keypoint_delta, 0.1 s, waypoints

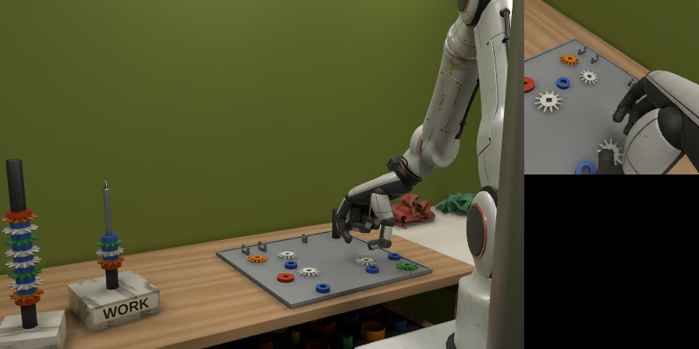R 225 396 1171, -17 98 -13, -63 -1 78, 30, tips 23 30 157, 23 103 159, 8 61 105, -14 57 94, -30 55 84. Base. Camera 448, 0 19 98, 100 1 0

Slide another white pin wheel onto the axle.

R517533506503500501503500501t500500500i500500500m500500500r500500500l500500500 B500500500
